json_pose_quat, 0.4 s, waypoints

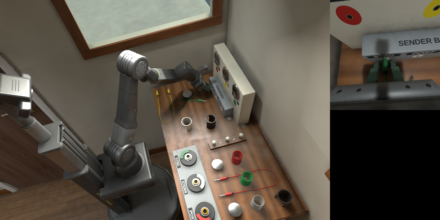R 622 274 915, 58 -2 -82, -4 -100 0, 27. Camera 296 -598 1940, 3 62 -79, 96 -25 -16
{"arm": {"position": [0.622, 0.274, 0.915], "rotation": [0.006, 0.953, -0.020, 0.302], "gripper": 0.027}}

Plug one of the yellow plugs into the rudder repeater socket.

{"arm": {"position": [0.590, 0.279, 0.956], "rotation": [-0.039, 0.958, -0.113, 0.261]}}
